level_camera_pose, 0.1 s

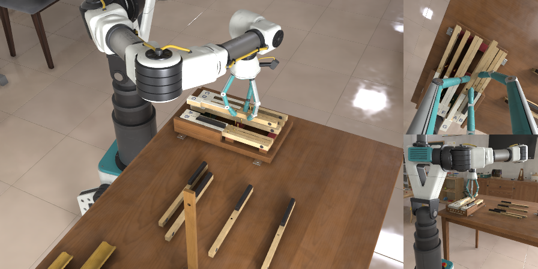R 112 928 1166, 1 100 1, -49 1 -87, 28, tips 0 -7 200, 23 13 199, -23 14 200. Base. Camera 1764, -1 66 75, 100 2 0
R528732542501600501451501413028t500500500i500500500m500500500 B500500500

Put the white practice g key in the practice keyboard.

R528734542499600499451499413013t500509497i499493499m500494499
